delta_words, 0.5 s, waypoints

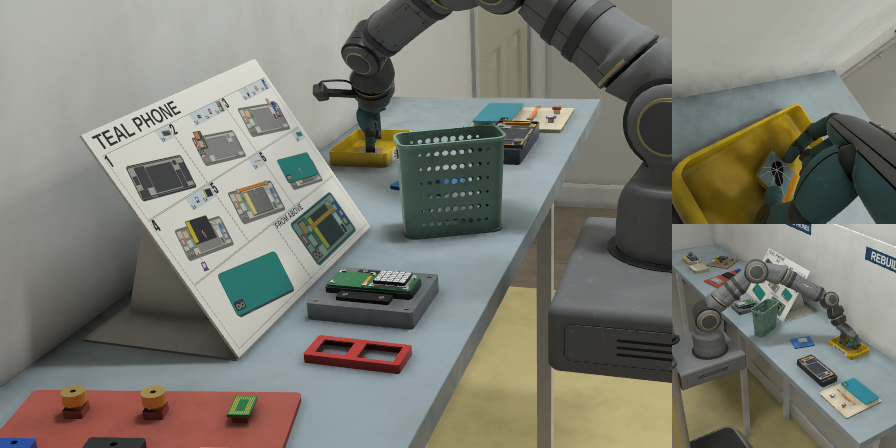R 26 435 1539, 0 100 0, 9 0 100, 17, tips 14 19 91, 14 59 92, 5 37 52. Base. Camera 440, -2 34 94, 100 7 0

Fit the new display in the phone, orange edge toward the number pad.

R right 0 open 7t500495500i499506500m500500508 B500500500
